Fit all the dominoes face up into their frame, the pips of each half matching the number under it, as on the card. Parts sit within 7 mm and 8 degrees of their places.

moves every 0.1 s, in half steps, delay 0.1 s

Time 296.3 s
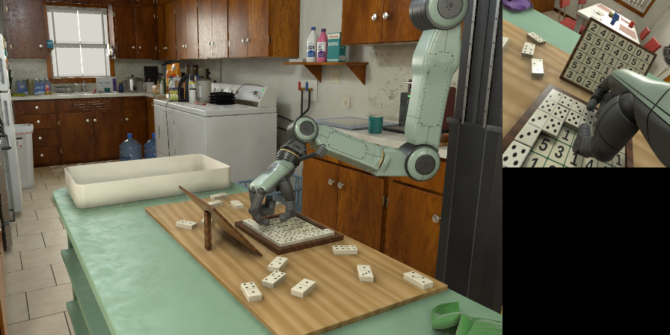C513 R514602526510598484411502455015t522532629i523581631m508552589r487549579e615569563

R477490560500526500500
R473490569502530501500
R471492575503534499500
R470494578503534499500
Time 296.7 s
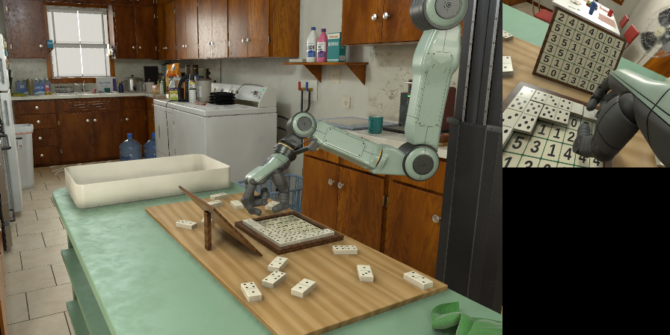C513 R509600539507598482404502473015t522532629i523581631m508552589r487548580e615569563

R469496580502534501500
R470496578504536501500
R470496578504536501500
R468496578502534501500
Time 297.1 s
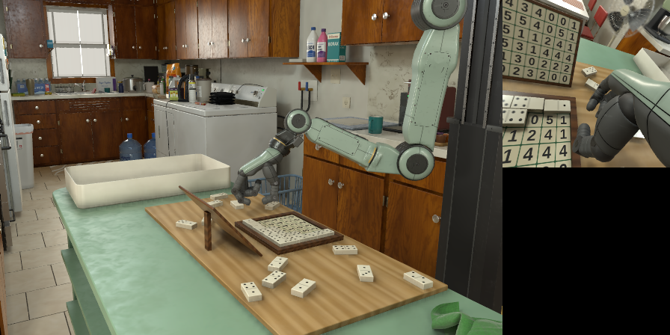C513 R502599557502598481400502500015t522532629i523581631m508552589r487548580e612569564

R468500578503534499500
R468500578504536500500
R470502578504536501500
R470502578502534501500
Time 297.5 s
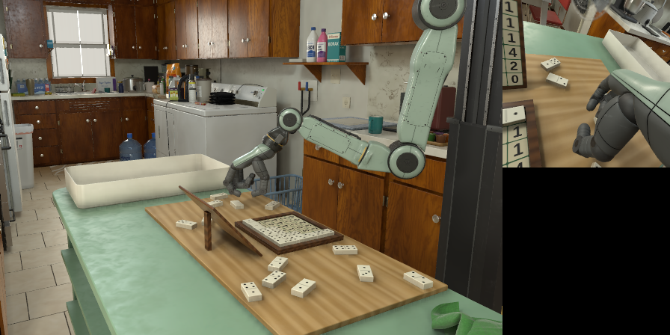C513 R495599574498598482404503526015t522532629i523581631m508552589r487548580e607569566

R470504576503534499500
R468504576504536500500
R468506576504536500500
R468506576502534501500
